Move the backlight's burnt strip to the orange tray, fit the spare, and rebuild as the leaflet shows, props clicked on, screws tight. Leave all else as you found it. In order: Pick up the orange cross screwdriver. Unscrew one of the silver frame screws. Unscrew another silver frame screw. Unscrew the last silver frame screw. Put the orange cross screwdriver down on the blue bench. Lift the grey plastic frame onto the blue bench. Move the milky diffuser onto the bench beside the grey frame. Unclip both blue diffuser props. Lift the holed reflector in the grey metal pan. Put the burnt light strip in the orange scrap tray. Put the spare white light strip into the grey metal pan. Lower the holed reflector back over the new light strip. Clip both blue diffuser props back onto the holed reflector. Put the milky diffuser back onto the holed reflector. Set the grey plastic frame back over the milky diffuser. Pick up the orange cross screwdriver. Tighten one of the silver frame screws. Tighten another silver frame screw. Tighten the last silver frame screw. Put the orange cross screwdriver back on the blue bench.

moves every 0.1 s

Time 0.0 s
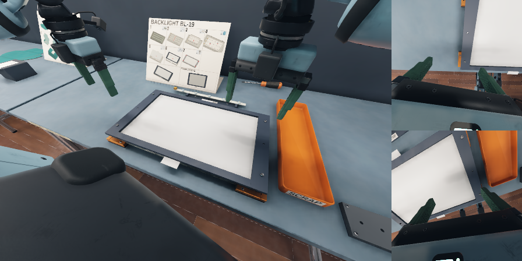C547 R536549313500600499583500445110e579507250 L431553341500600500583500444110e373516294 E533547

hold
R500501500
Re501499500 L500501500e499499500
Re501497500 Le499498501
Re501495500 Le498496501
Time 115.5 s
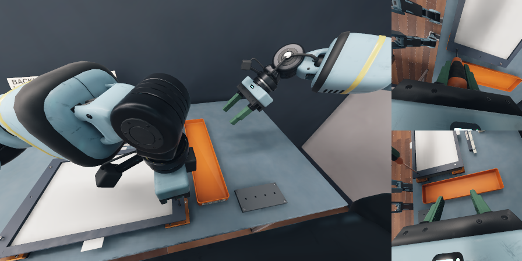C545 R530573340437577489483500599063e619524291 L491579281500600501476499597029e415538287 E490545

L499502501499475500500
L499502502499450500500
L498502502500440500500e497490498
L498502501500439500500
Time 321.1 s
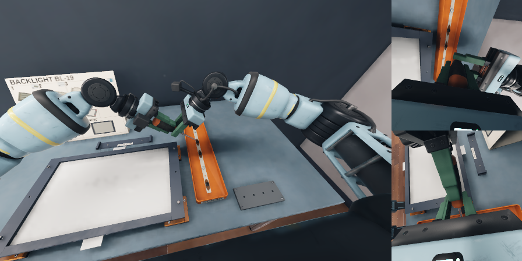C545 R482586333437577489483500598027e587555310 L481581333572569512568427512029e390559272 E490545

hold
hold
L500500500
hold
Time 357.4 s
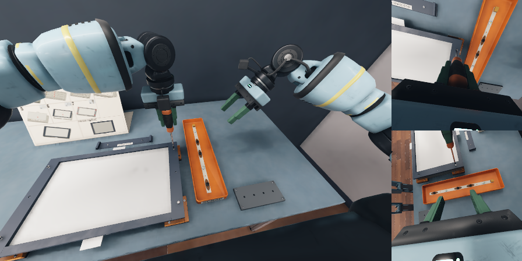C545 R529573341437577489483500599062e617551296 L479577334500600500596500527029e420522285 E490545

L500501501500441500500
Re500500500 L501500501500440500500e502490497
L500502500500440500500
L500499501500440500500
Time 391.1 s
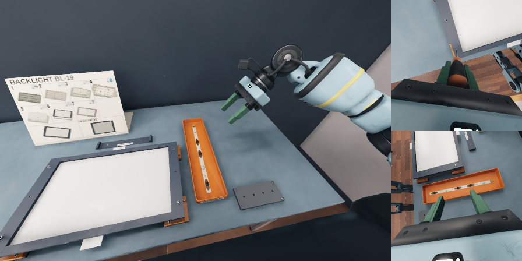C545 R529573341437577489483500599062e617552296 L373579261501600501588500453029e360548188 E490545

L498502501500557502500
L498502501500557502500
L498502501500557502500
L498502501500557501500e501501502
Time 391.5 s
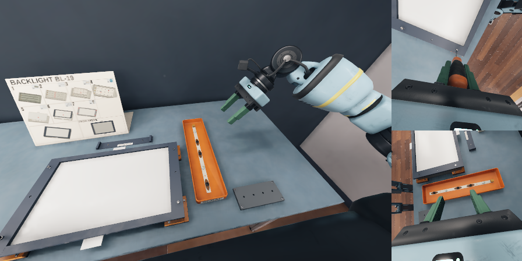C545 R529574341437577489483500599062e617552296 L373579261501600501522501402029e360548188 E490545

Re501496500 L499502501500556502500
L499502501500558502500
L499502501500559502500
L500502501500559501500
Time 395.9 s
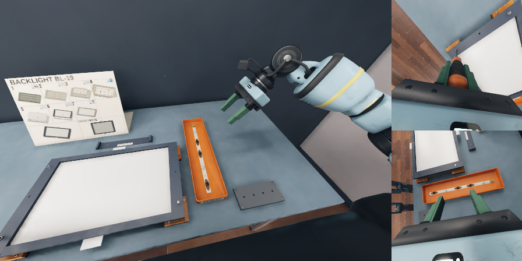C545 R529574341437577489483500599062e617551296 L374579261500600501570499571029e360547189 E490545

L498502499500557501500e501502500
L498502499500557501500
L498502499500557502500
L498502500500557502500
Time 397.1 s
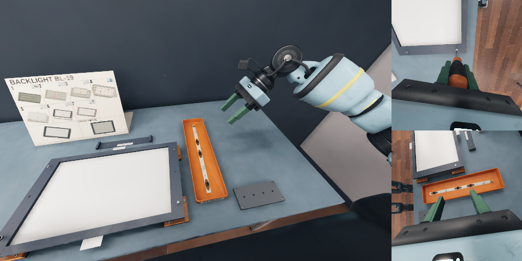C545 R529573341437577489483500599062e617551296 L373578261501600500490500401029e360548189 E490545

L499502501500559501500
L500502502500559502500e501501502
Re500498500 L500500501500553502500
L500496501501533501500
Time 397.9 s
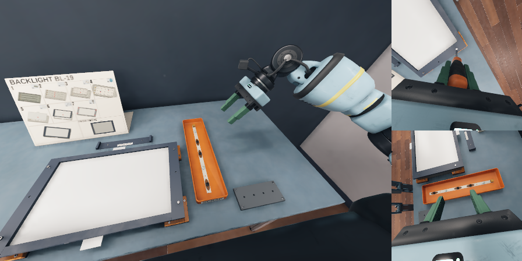C545 R529573341437577489483500599062e617551295 L373576261500600501446501416029e360547189 E490545

L500500499500442499500
L500500499500442499500
Re499500500 L500500499500443499500e500502501
L500500499500443499500
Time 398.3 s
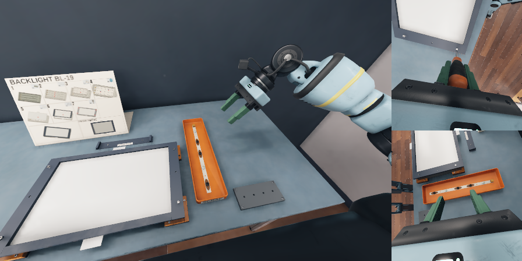C545 R529573341437577489483500599062e617551296 L373576261500600501519501402029e360547189 E490545

L500500499500443500500
L501501499499443499500
L501500500500444499500
L501500500500444499500e501501500
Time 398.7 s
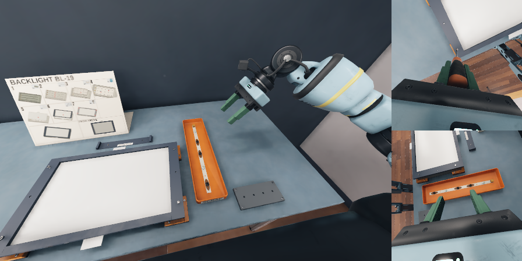C545 R529574341437577489483500599062e617551296 L373577261500600501591500459029e360547189 E490545

L501501499500443499500
L501500500500443499500
L501500500500444499500
L501500501500444499500e500501501
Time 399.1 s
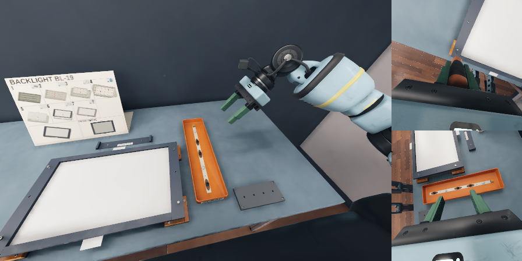C545 R529573341437577489483500599062e617551296 L374577261500600501591499542029e360547189 E490545

Re501497499 L501500501500443500500
L501500501500443500500e500500501
L501500501500444499500
L501501501500443499500
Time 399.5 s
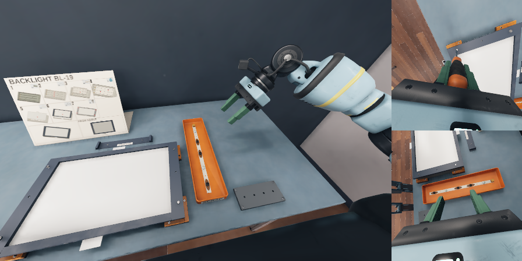C545 R529573341437577489483501599062e617551295 L374576261500600500528500596029e360546189 E490545

L500499501500443499500
Re499500500 L500500501500444499500e500502501
L499501501500443500500
L499501501500449500500
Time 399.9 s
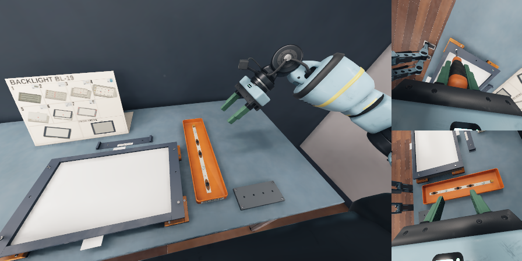C545 R529573341437577489483500599062e617551296 L374577262500600501455500590029e360547190 E490545

L500505500500469500500
L500505500
L500504500
hold
hold
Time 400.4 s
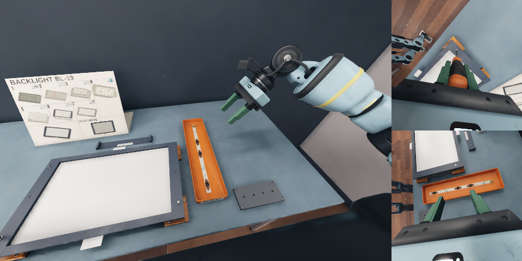C545 R529573341437577489483500599062e617551296 L374579262500600501433499574029e360547189 E490545

L500502500500524500500
L500502499500547501500
L500502499500556501500e500502498
Re500498500 L500502499500557501500
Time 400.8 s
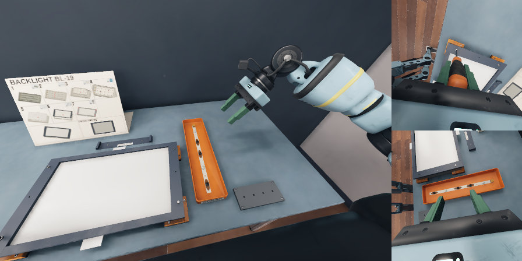C545 R529573341437577489483500599062e617552296 L374579261500600501471499596029e360547189 E490545

L499502499499558501500e501502500
L499502499499558501500
L499502499499557501500
L499502498500557501500
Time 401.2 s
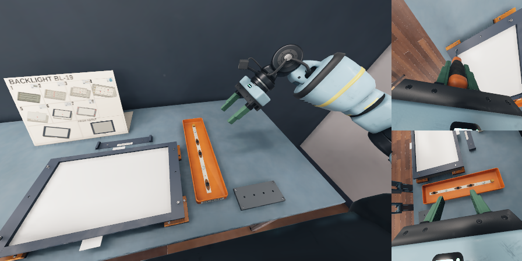C545 R529573341437577489483500599062e617551295 L374578261500600501562499578029e360547188 E490545

Re499500500 L498502498500557501500e500503499
L498502499499558501500
L498502500499558501500
L498502500499557502500
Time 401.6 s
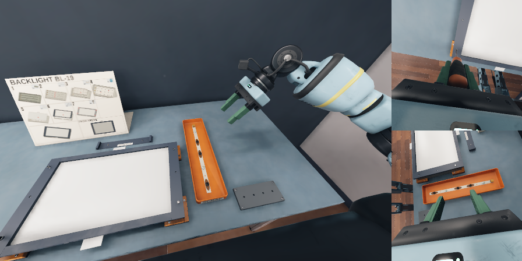C545 R529574341437577489483500599062e617551296 L374579261501600501600499504029e360548188 E490545

L498502500500556502500e501501501
L498502500500557501500
L498502500500557501500
L498502501500557502500
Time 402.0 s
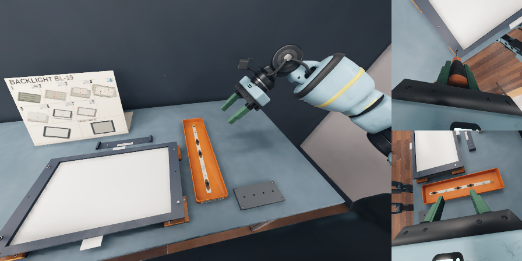C545 R529573341437577489483500599062e617551296 L373578261501600501569500428029e360547188 E490545

Re500499500 L499502501500557502500e500502502
L499502501500557502500
L499502501500556501500
L499502501500556501500
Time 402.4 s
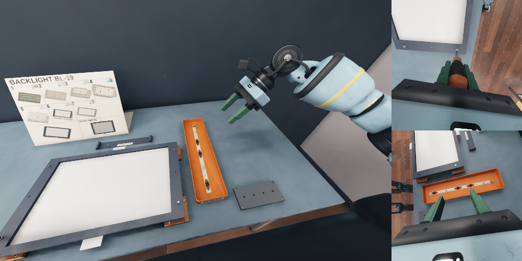C545 R529573341437577489483500599062e617551296 L373579261501600500491500400029e360548189 E490545

L499502501500557501500
Re500499500 L500502501500557501500e500503501
L500502501500557501500
L500502501500558501500
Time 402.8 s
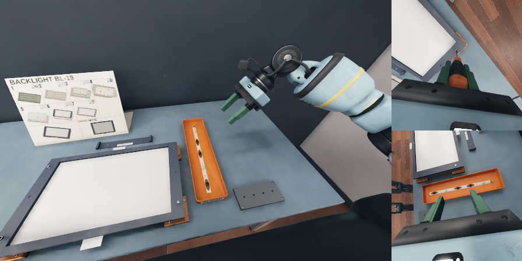C545 R529573341437577489483500599062e617551296 L373579262500600500420500441029e360548189 E490545

L500502501501558501500
L501502500501554501500
L501502500500534501500
L500502500500513501500
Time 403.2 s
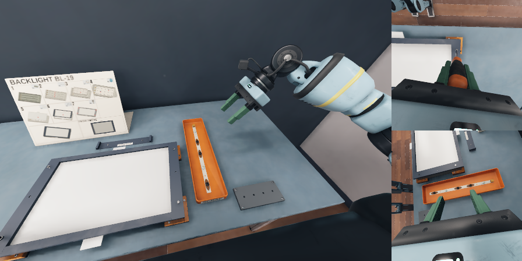C545 R529573341437577489483500599062e617551296 L374579262500600500400500506029e360547189 E490545

L499500500500496500500
L499500500
hold
hold
hold
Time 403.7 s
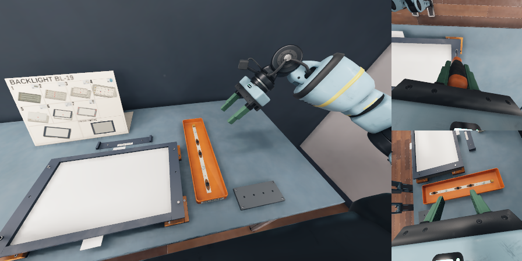C545 R529573341437577489483500599062e617551296 L374579262500600500400500503029e360547189 E490545

L500495500
L500491500500496500500
L500492500500475500500
L499497500500453499500
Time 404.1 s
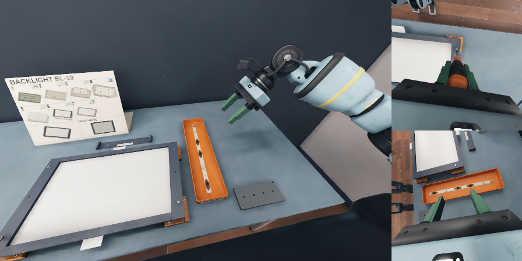C545 R529573341437577489483500599062e617551295 L374576262500600501400500495029e360547190 E490545

L499500500500444499500
L499501499500442499500
L500501499500441500500e500502499
L500501499500442500500
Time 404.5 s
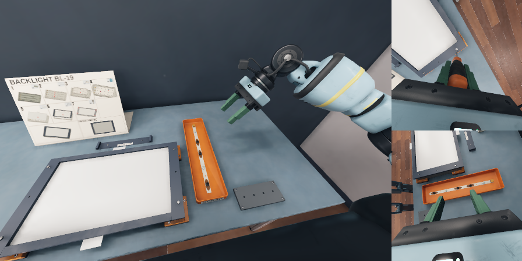C545 R529573341437577489483500599062e617551295 L373576261500600501446501416029e360546189 E490545

L500501499500441499500
L500502499500445499500
L500505499500466499500
L500506500500488500500
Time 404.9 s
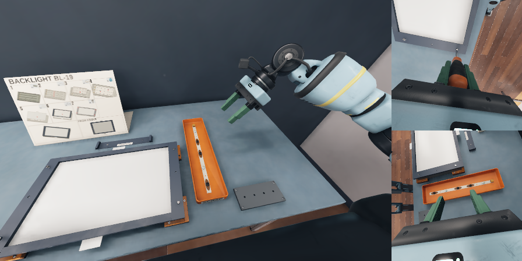C545 R529573341437577489483500599062e617551295 L373577261500600501516501401029e361546188 E490545

L500504500
hold
L499501500500500500500
hold
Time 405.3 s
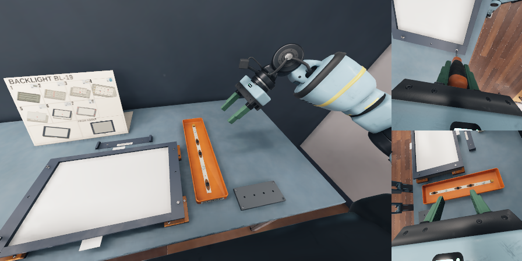C545 R529573341437577489483500599062e617551295 L373578261501600501517501402029e360546188 E490545

L499501500500501500500
L500502501500506501500
L500503501500512501500
L499502501500515501500
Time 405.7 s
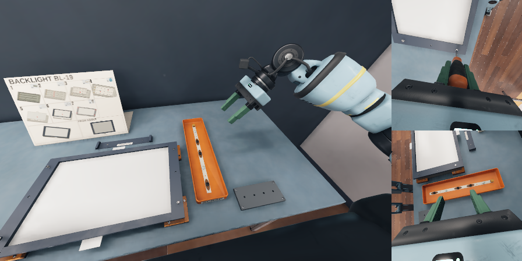C545 R529573341437577489483500599062e617551295 L373578261501600500509500400029e360546188 E490545

L499501500500515501500
L499502500500515501500
L499501500500515501500
L499501501500515501500
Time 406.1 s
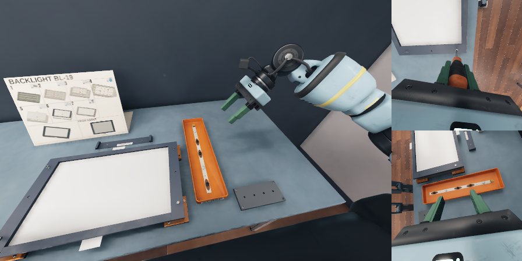C545 R529573341437577489483500599062e617551295 L373578261501600500488501401029e360545188 E490545

L500501501500516501500
L500500500500495500500
hold
hold
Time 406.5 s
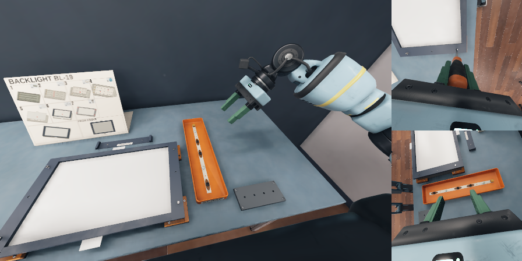C545 R529573341437577489483500599062e617551295 L373578261500600500487500401029e361545188 E490545

hold
hold
L500496500
L501491500500497500500
L510487502500481500500
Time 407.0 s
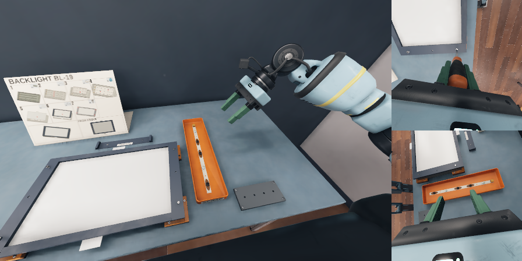C545 R529573341437577489483500599062e617551295 L374575261500600501493501400029e360545188 E490545

L520487505500465499500
L533492513500461499500
L543497521499463500500
L548499525499464500500
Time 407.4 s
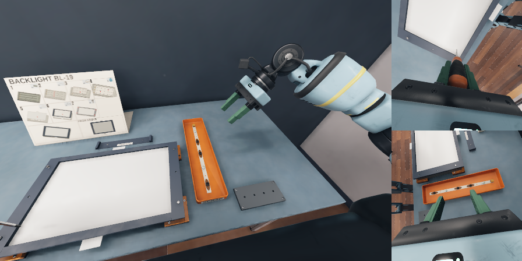C545 R529573341437577489483500599062e617551296 L387573266500600500541500409029e359542199 E490545

L549500525500464499500
Re500500500 L550499524500464499500e502487548
L551499522500463499500e506484550
Re500500500 L552499521500463499500e510479549
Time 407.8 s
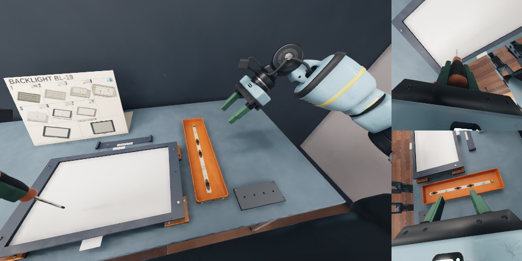C545 R529573341437577489483500599062e617551295 L411573278500600500586500449029e360537220 E490545

L554500518500462499500e516470547
L555498516500461500500e519468546
L556498513500461500500e524471547
L556499510500461499500
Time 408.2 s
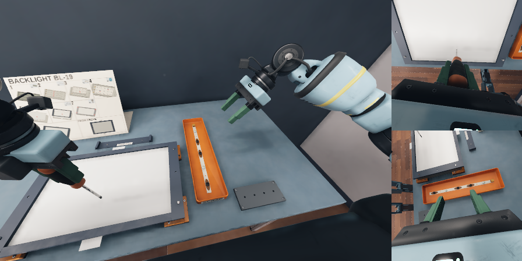C545 R529572340437577489483500599062e617551295 L435572284500600499600500504029e368524242 E490545

L557499507501461499500
L558500504501460499500
L559499501500459499500e544475539
L560498498500458499500e549471534
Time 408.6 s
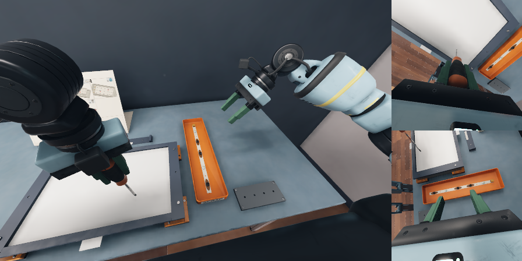C545 R529573340437577489483500599062e617551295 L461572285500600499580501560029e385514260 E490545

L559498495500458499500
L550499491501466499500
L537500487501477499500
L521499490500488499500
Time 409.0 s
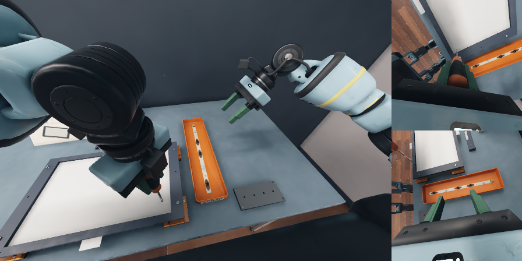C545 R529573341437577489483500599062e617551295 L480572281500600500547500589029e403505270 E490545

L508499495
hold
hold
hold
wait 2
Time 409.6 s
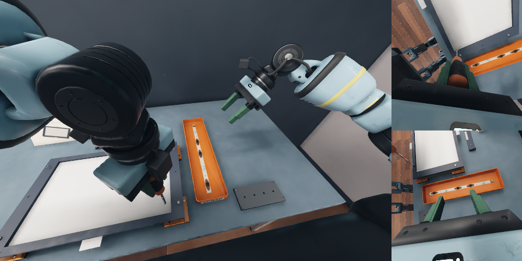C545 R529573341437577489483500599062e617551295 L481572280500600500545500589029e405504271 E490545

L509501503
L518503505
L521505505501500501500
L519506504
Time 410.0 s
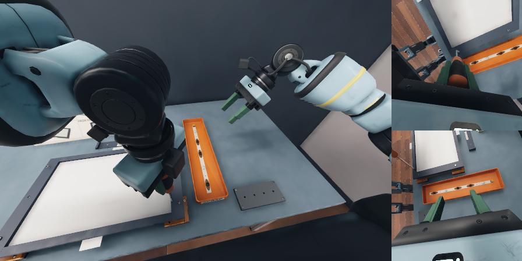C545 R529573341437577489483500599062e617551295 L487573282500600500545500589029e411504274 E490545

L511507502
L503508502
L499507501
L498506500
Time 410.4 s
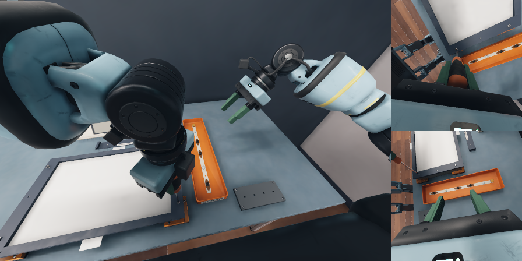C545 R529573341437577489483500599062e617551295 L490576282500600501545500589029e415505276 E490545

L499503500
hold
hold
hold
hold
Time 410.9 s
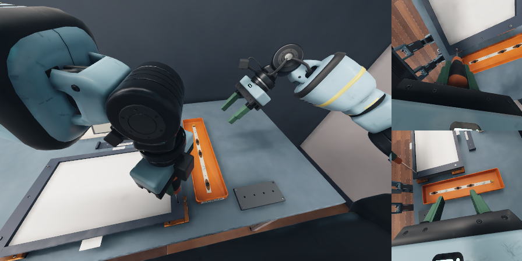C545 R529573341437577489483500599062e617551295 L489577282500600500545500589029e414506276 E490545

L500502499500525500500e500504502
L500503498500550501500
L499503498500559500500
L497502498500559500500
